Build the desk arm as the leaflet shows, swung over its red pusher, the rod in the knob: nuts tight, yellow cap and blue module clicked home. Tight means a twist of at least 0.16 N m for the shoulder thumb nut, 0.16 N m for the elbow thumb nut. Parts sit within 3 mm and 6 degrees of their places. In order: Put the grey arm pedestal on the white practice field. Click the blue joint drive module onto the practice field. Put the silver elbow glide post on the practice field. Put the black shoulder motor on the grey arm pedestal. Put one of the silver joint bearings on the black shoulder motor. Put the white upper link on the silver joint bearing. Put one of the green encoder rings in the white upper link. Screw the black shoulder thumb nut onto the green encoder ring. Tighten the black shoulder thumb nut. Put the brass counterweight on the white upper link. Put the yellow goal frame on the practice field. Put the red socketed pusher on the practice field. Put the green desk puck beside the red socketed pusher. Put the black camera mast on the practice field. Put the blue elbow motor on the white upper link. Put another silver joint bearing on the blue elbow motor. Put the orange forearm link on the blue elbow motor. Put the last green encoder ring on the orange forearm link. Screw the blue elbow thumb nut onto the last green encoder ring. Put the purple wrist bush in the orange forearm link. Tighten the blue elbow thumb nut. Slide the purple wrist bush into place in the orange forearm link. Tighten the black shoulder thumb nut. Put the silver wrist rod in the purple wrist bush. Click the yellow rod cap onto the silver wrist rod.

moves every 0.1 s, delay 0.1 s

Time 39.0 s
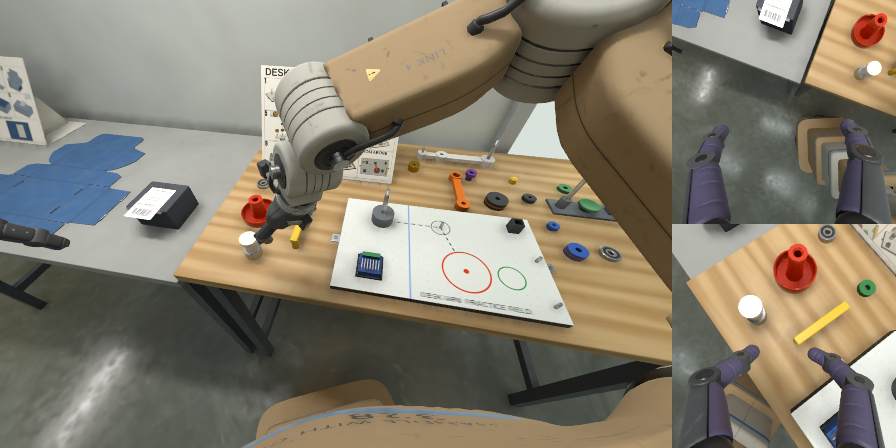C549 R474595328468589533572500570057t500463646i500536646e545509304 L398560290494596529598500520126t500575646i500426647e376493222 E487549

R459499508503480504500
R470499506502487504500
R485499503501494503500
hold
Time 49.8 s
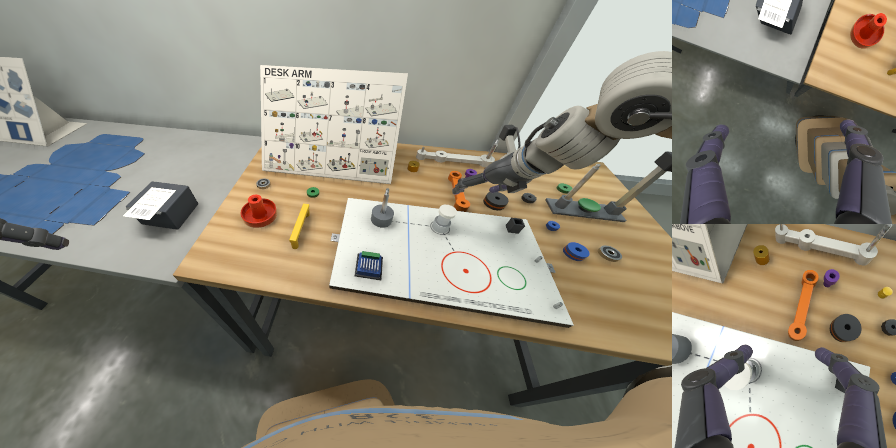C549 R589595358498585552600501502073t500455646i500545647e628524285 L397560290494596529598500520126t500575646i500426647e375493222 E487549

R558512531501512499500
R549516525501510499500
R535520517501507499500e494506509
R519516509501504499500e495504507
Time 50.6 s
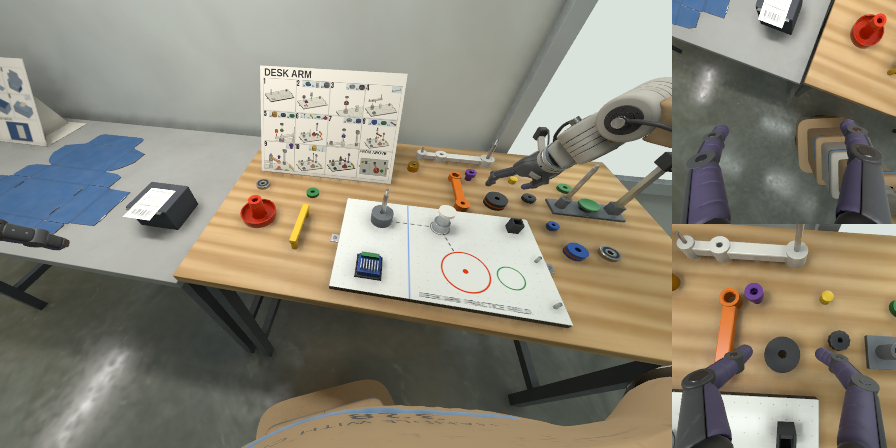C549 R618606373509585551599500483073t500455646i500545647e627529287 L397560290494596529598500520126t500575646i500426647e375493222 E487549

hold
hold
hold
R499509499
R498520498
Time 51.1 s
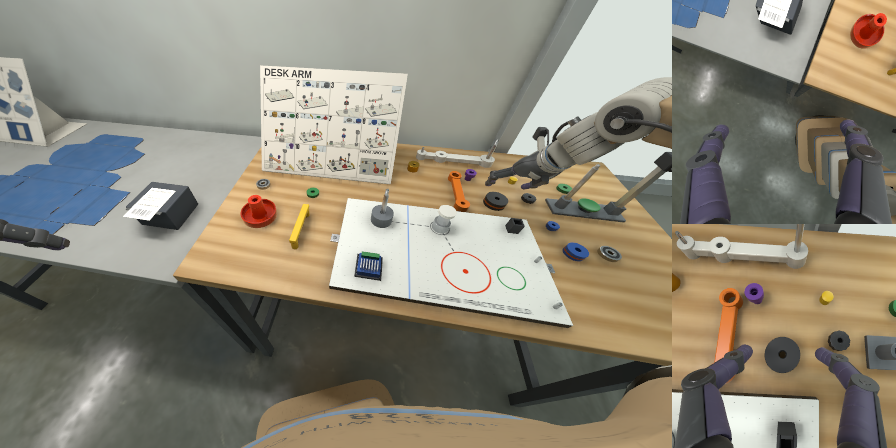C549 R618606373509585552599500483073t500455646i500545647e627529287 L397560290494596529598500520126t500575646i500426647e375493222 E487549

R499525498e498513504
R499525499501500500500e498514503
R500520499
R499512499
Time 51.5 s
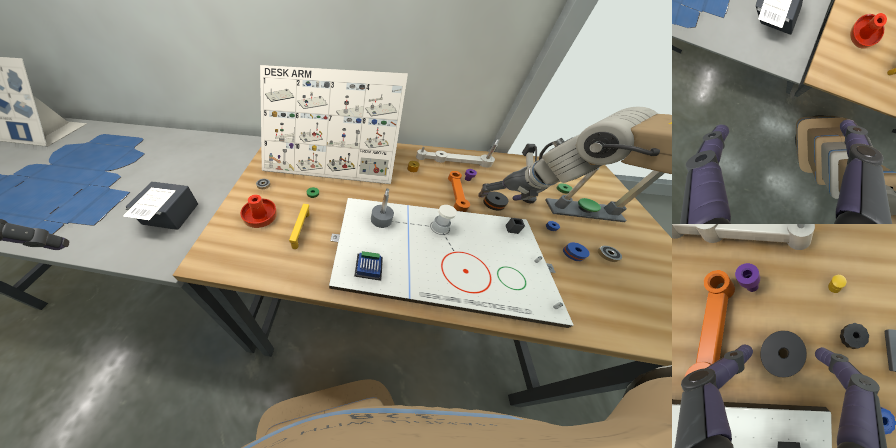C549 R618617373509585552599500483073t500455646i500545647e626533288 L397560290494596529598500520126t500575646i500426647e375493222 E487549

hold
hold
R500498499
Rt500505500i500495500
hold
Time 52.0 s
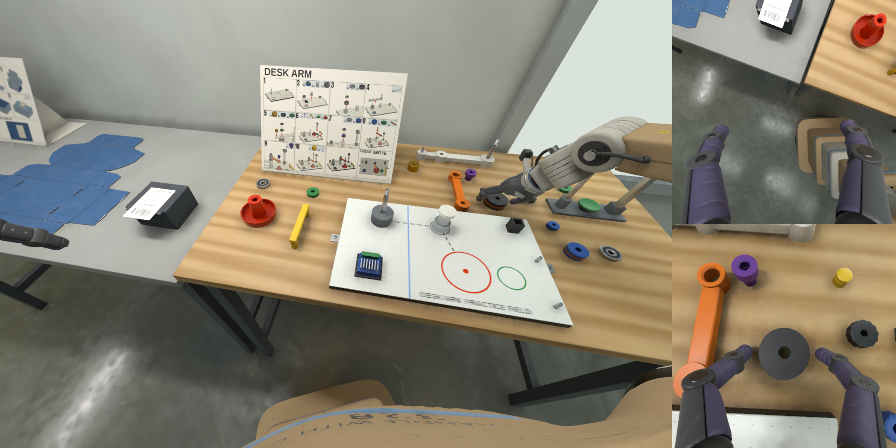C549 R618619373509585552599500483073t500455646i500545647e626535289 L397560290494596529598500520126t500575646i500426647e375493222 E487549

Rt500505500
Rt500505500i500495500
Rt500505500i500495500
Rt500505500i500495500
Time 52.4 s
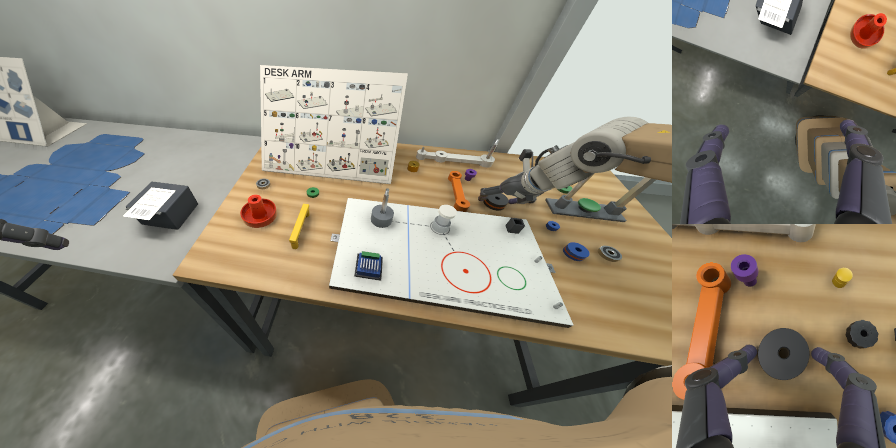C549 R618619373509585552599500483061t500461646i500539647e626535289 L397560290494596529598500520126t500575646i500426647e375493222 E487549

Rt500505500i500495500
Rt500505500i500495500
Rt500499500i500495500
Rt500504499i500494499
Rt500511498i500484497
Rt500518496i500476494
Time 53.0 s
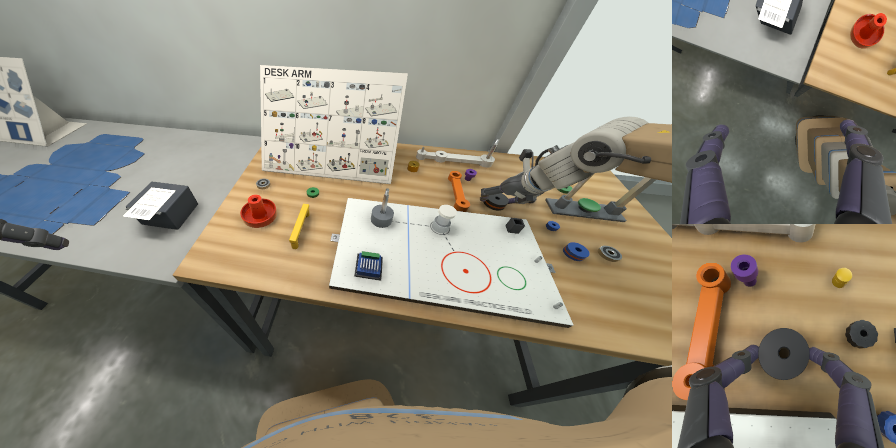C549 R618619373509585552599500483052t500465646i500534647e626535289 L397560290494596529598500520126t500575646i500426647e375493222 E487549

Rt500518496i500475493
Rt500519495i500474492
hold
Ri500474493
hold
R498491498
R497479498
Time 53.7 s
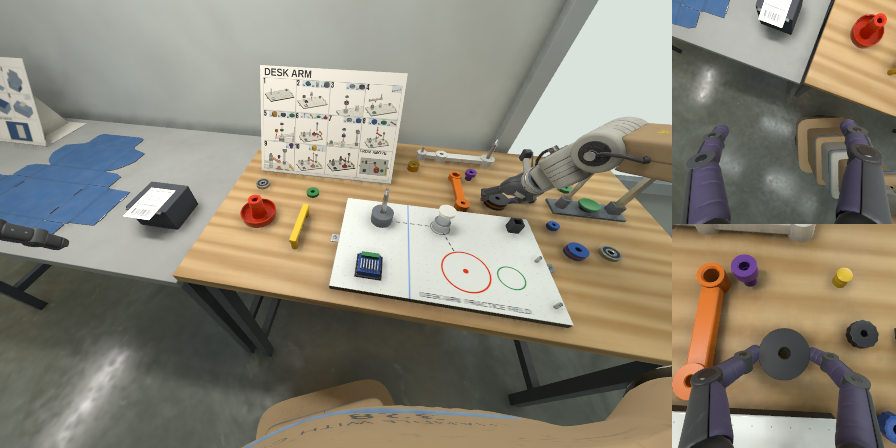C549 R618619373509585552599500483050t500467646i500533647e626535289 L397560289494596529598500520126t500575646i500426647e375493222 E487549

R489467497500498500500
R475458495500496500500
R461458493500495500500
R449461492500494500500
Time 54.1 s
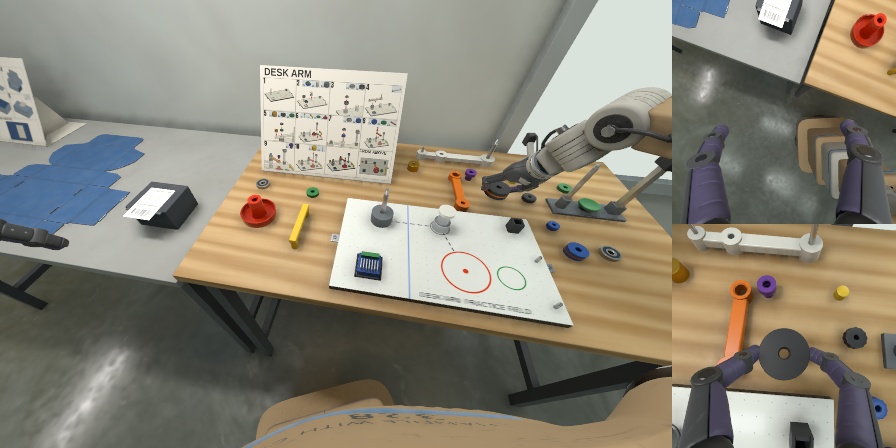C549 R611606372507585552599500487050t500467646i500533647e627531287 L397559289494596529598500520126t500575646i500426647e375493222 E487549

R442468490500493500500
R440474490500493500500
R438478489499492500500e475481520
R437481489499492500500e470481522
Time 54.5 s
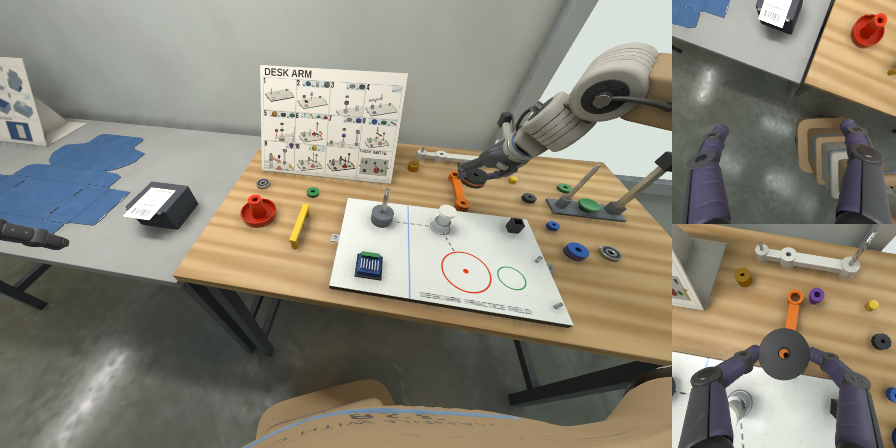C549 R587594369502585553600500496050t500467646i500533647e622525291 L397560290494596529598500520126t500575646i500426647e375493222 E487549

R436483488500492500500e466482522
R438486488500493500500e464484521
R438487489500493500500
R438488489499494500500
